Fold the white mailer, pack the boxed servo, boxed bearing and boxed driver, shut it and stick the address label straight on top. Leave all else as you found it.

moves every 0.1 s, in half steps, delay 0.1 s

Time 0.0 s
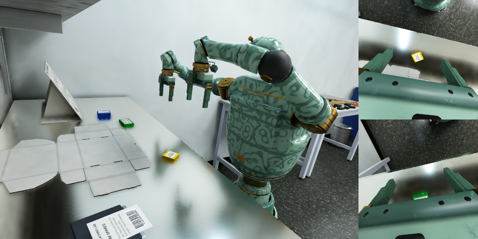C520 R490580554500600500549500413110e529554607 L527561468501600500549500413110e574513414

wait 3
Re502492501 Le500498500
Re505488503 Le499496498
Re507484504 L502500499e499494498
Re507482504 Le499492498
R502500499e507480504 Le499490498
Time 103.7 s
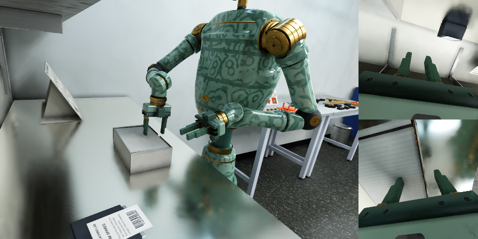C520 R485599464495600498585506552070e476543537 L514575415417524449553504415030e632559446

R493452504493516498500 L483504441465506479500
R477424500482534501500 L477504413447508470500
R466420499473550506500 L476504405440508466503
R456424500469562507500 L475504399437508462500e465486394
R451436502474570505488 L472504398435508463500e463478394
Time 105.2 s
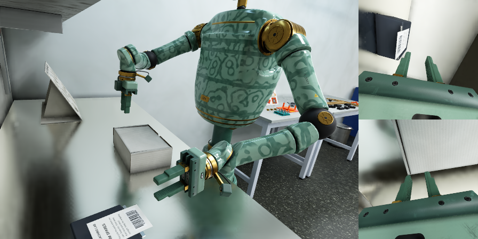C520 R453577464497600499550501414030e466528536 L497584352421511440491401493034e607549397

R501498502
hold
R500500500500498500500
hold
L501510502
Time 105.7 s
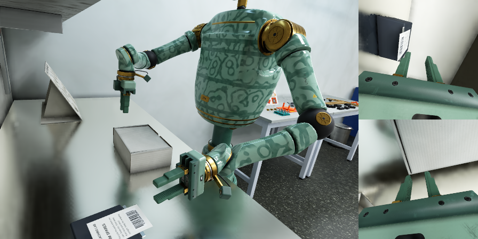C520 R453577464497600499549500413030e466527536 L497584352421511440492401493034e606549397

L499528502500502500500
L496544501
L491554496
L483548491
L475532485
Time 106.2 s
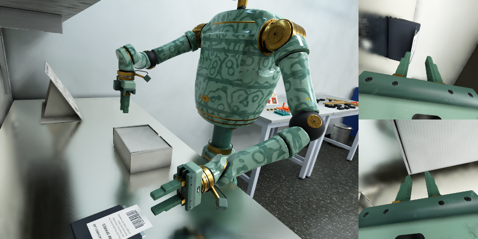C520 R453577464497600499549500413030e466527536 L496594352420511440492401493034e602552400

L471516479500500500497
L473506479
L481502485
L490500493
L495500497499500498469
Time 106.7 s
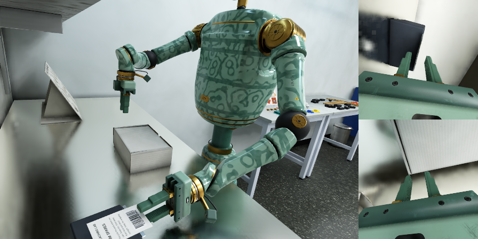C520 R453577464497600499549500413030e466527536 L490597347420511441492401493031e592553400

hold
hold
L500500500500500500500
hold
hold
L500488500
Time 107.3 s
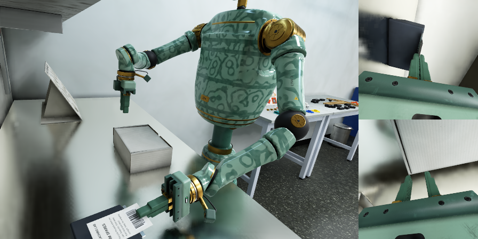C520 R453577464497600499549500413030e466527536 L489597347420510440492401494000e591553400

L500474500
L501458502
L503454503
L506450505
L508450506
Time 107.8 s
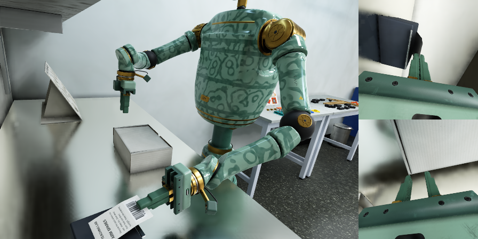C520 R453577464497600499549500413030e466527536 L489590347420511440491401493000e595552399

L513452509
L516454512
L515460510
L511468509
L506480505e511488488
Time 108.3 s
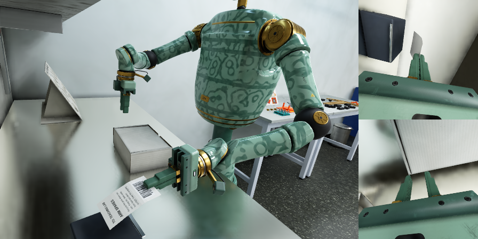C520 R453577464497600499549500413030e466527536 L493578350420511440491401493000e603548396

hold
hold
hold
hold
hold
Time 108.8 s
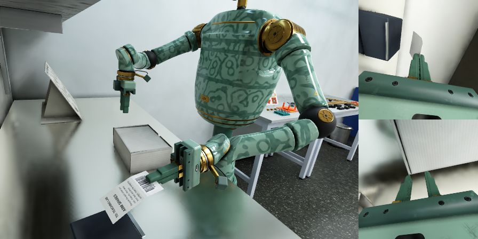C520 R453577464497600499549500413030e466527536 L493576350420511441491401493000e605547394

L501500502
hold
L502498501
hold
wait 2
R521502465 L494500537500502500500
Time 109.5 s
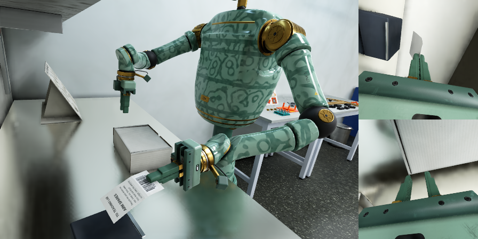C520 R453577464497600499549500413030e466527536 L493576350420511441491401493000e605547394

R539506428 L489502576501504498500
R551506410e533502413 L486506608503504497500
R549504417 L485506625503504497500
R532502447 L482506639501504496500e492536544
L482504639501506496500
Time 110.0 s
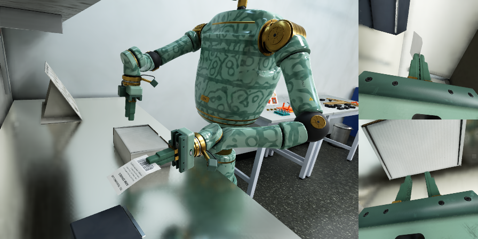C520 R463578447497600499549501413030e472527520 L490577374419514443489401492000e605552400

L480504639503506497500
R501500502 L480504639503506497500
L482504639501506498500
L484504636501506498500e472534569
L482506639503506497500e469530574
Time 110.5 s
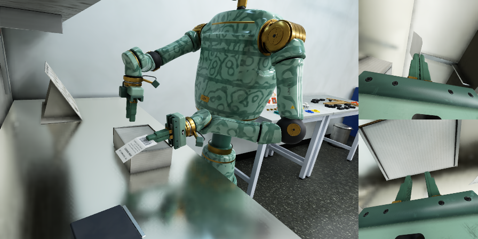C520 R463578446497600499549501413030e473527518 L485578410417518447485402491000e600562416

L482504637503506495500e467526579
L482506637503506495500e468522584
L483504634501506498500e468516584
L485504619501504498500e470510575
L490504593501504498500
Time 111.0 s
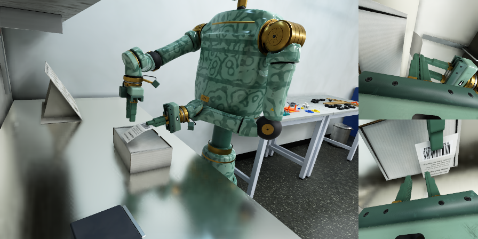C520 R463578446497600499549501413030e473527518 L480580445415521452482402490000e592569437

L493502554
hold
L501500502
hold
hold
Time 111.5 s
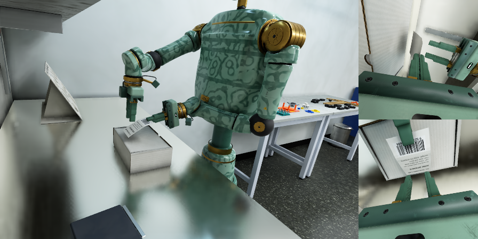C520 R463578446497600499549501413030e473527518 L478580454415522453480403489000e589569445

hold
hold
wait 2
R506506505 L500512500502500499500
R510514507501502502500 L500526500
R508526506 L504534501
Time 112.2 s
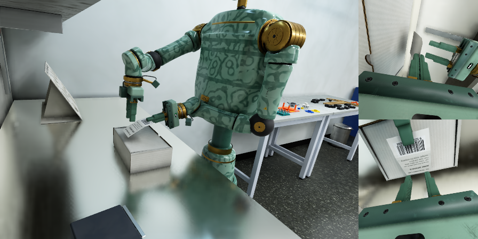C520 R464579446497600499549500413030e473527518 L478581454415523453480403489000e589569445

R502536501 L509534504
R500546500 L512534505
R500550500 L512532505
R500548500 L510528505
R500542500 L507522504
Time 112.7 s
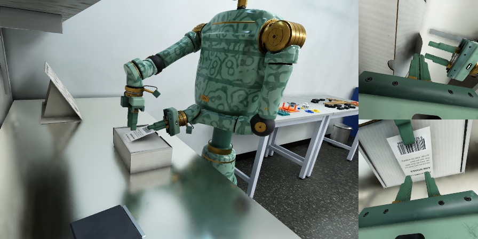C520 R464589447496600500549501413030e476532519 L480590455415523453480403488000e590569445

R500536500 L505512503
R500528500
R500522500
R500518500
R500512500
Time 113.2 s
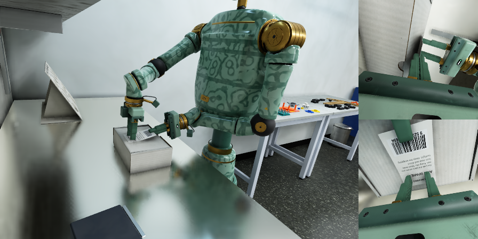C520 R464597447496600500549501413030e478535518 L481593455415523453480403488000e590569445

hold
R500510500
hold
L501500502500500500514
L501496502
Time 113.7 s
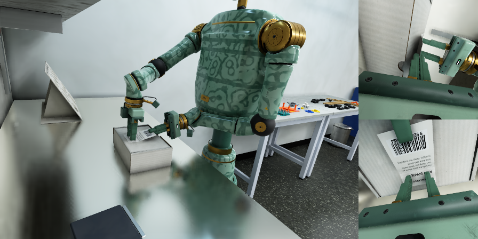C520 R465598447496600499549501413030e479535518 L481593455415523453480403489000e590569445

L503492503
L514490506
L524494512
L532496516
R500508500 L534494515
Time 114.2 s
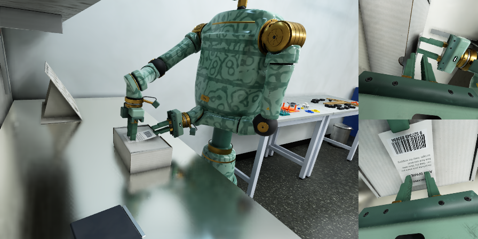C520 R465598447496600499549501413030e479535518 L485591458415523453480403489014e593569446

R502494499 L535494504
R505480503 L535492485500500500507
R525472514 L544482450e546492449
R543480525 L553472418500500500512e558484422
R545502524 L560468399e566476412
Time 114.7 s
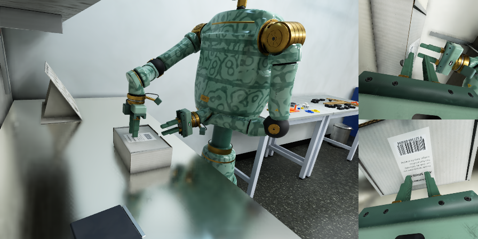C520 R468594449496600499549501413030e477535520 L495588452415523453480403488028e602569442

R532522518 L559468397500500500507e568466413
R517532509 L559468397e566458414
R505524503 L556466400499498502505e561450417
R502500501 L549470413499498502500
R507482504 L540478430
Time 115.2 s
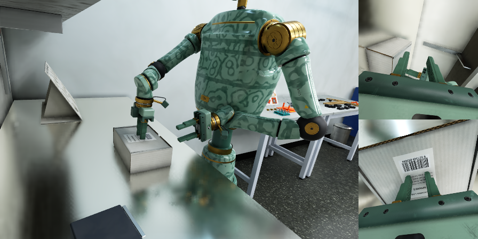C520 R473598452496600499549501413030e478539524 L511580427414523454480403488040e619559420

R523476514 L522488460
R540484524 L508494485
R543504525
R530520518501500498500
R514526506
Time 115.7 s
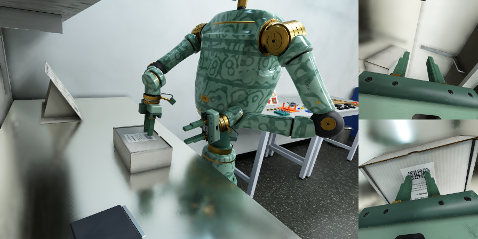C520 R480596456496600499549501413030e477540528 L515577420414523453480403488040e625552412

R504526501
R502516499
hold
R501514502500500500500
hold
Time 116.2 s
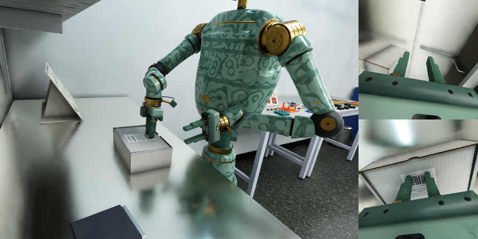C520 R481598456496600499549501413030e478541528 L515578420415523453480403489040e625553412

hold
hold
hold
L498502499
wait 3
R502492506499500502500
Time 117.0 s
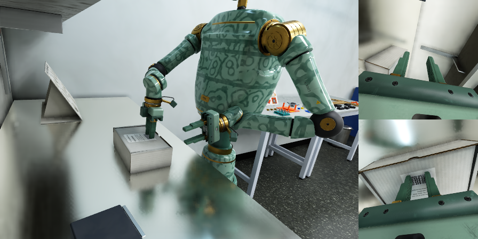C520 R481598456496600499549501413030e478541528 L515578420415523453480403489040e625553412

R504468513497500505510
R500444527491500513500 L500498500
R499434546488500522512
R498438563484500532500
R496444570482500537508e481496577
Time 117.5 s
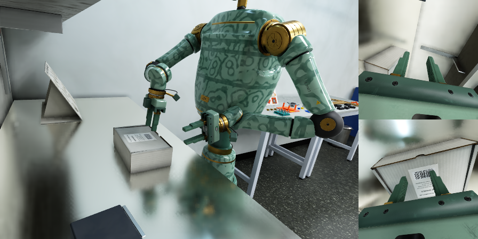C520 R481589461487599494548501413052e474539535 L515578419415523453480403488040e625553412

R494454564483500534500e490500572
R495462554485500527500
R498478530492500515500
R499492511498500507500
hold
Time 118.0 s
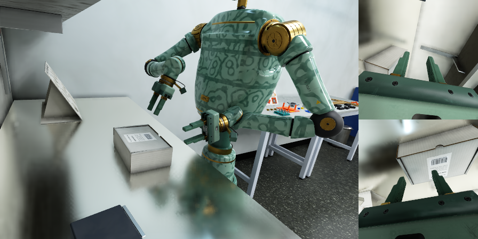C520 R480578475463591480549500413060e471538551 L515578420415523453480403489040e625553412

hold
hold
R501498502
hold
hold
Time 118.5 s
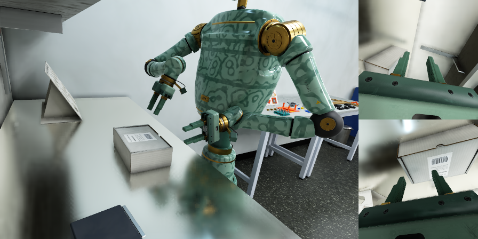C520 R480578475462591480549501413060e471538551 L515578420415523453480403488040e625553412

hold
hold
hold
R500500500
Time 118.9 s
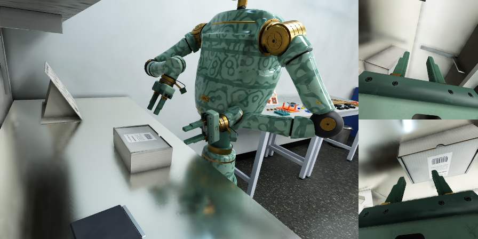C520 R480578475462591480549501413060e471538551 L515578419415523453480403488040e625553412

done
